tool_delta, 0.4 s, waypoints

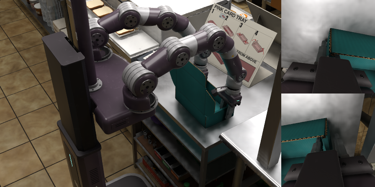R 337 1247 1336, -14 99 -5, 50 2 -87, 34. L 219 1268 1545, -14 99 -8, 49 0 -87, 13. Base. Camera 1287, -3 64 77, 100 4 0

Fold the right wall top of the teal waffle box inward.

R498500486500500500500 L500500501500500500491 B500500500
